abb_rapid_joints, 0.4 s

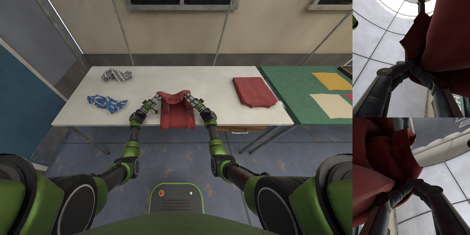R joints 2 19 64 126 -56 -166, 648 -65 988, 2 70 72, -96 -18 20, 0, tips 0 -6 145, 12 -2 145, -12 7 147. L joints 6 17 66 124 -59 -162, 639 109 988, 3 -69 72, 96 -17 -21, 0, tips 0 6 145, 12 -3 146, -12 -6 147. Torso joints 523. Base. Head 0 55. Camera 107 0 1518, 57 0 -82, 0 -100 0
T_ROB_R: MoveAbsJ [1.5,18.9,64.3,126.3,-55.7,-165.5], vmax, fine, tool0;
T_ROB_R: g_MoveTo 0.0;
T_ROB_R: Set_thumb [0.0,-5.6,145.0];
T_ROB_R: Set_index [11.5,-1.6,145.4];
T_ROB_R: Set_middle [-11.5,7.1,147.3];
T_ROB_L: MoveAbsJ [6.5,17.4,66.3,124.2,-58.8,-162.0], vmax, fine, tool0;
T_ROB_L: g_MoveTo 0.0;
T_ROB_L: Set_thumb [0.0,5.9,145.0];
T_ROB_L: Set_index [11.5,-2.8,146.0];
T_ROB_L: Set_middle [-11.5,-5.7,146.8];
Set_torso [522.7];
Set_base [0.0,0.0,0.0];
Set_head [0.0,55.0];

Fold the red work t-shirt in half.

T_ROB_R: MoveAbsJ [0.7,18.5,66.0,124.9,-53.3,-163.2], vmax, fine, tool0;
T_ROB_R: Set_thumb [0.0,10.0,136.9];
T_ROB_R: Set_index [11.5,-10.5,140.5];
T_ROB_R: Set_middle [-11.5,-7.2,140.9];
T_ROB_L: MoveAbsJ [6.7,17.1,67.9,122.4,-57.4,-158.9], vmax, fine, tool0;
T_ROB_L: Set_thumb [0.0,-25.3,123.7];
T_ROB_L: Set_index [11.5,20.7,132.1];
T_ROB_L: Set_middle [-11.5,20.9,131.1];
Set_base [-0.1,0.0,0.0];
Set_head [0.0,54.8];
